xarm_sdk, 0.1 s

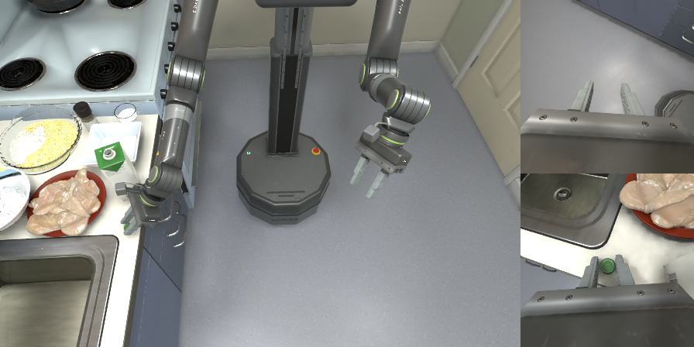R 622 -515 18, 29 -65 -71, -91 -41 0, 27. L 620 100 195, 42 -31 -85, -84 -48 -24, 44. Camera 1013 -157 869, -54 2 -84, 3 100 0
right.set_servo_cartesian([622.2, -515.5, 18.3, 180.0, -45.0, -66.1])
right.set_gripper_position(205)
left.set_servo_cartesian([620.2, 99.8, 195.4, -164.0, -27.7, -68.1])
left.set_gripper_position(340)

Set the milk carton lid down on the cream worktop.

right.set_servo_cartesian([622.3, -515.9, 16.4, 180.0, -44.9, -66.1])
right.set_gripper_position(321)
left.set_servo_cartesian([620.5, 99.8, 195.2, -164.0, -27.7, -68.1])
